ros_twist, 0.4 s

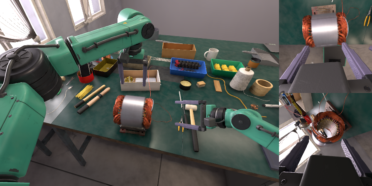R 531 -48 195, 33 80 -50, -68 -16 -71, 80. L 566 156 295, 0 0 -100, 9 -100 0, 80. Camera 135 20 649, 71 18 -68, 25 -97 0

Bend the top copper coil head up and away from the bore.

right_twist: {linear: {x: -0.002, y: 0.001, z: -0.001}, angular: {x: 0.00, y: 0.00, z: 0.00}}
right_gripper: {position: 0.080}
left_twist: {linear: {x: 0.001, y: 0.000, z: 0.001}, angular: {x: 0.00, y: 0.00, z: 0.00}}
left_gripper: {position: 0.080}
